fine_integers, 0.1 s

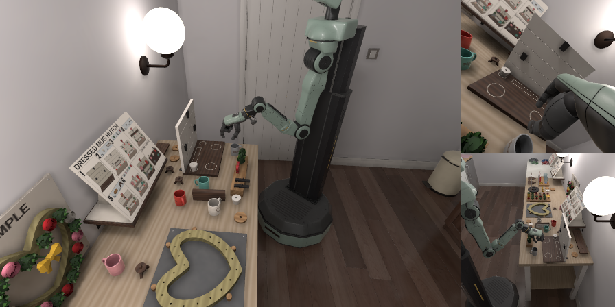R 468 -273 142, 9 -17 -98, 63 -76 19, 21, tips 20 28 148, 20 84 150, 8 52 89, -13 48 80. Base. Camera 1325 604 896, -58 -58 -58, -71 71 -1
46751,-27263,14240,27762,9966,467,2064,1955,2850,14843,1975,8412,14990,822,5236,8935,-1336,4845,7961,0,0,0

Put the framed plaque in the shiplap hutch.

51472,-24630,13632,26930,12111,871,2078,1967,2836,14842,1950,8429,14986,811,5250,8913,-1335,4797,7902,1,0,1
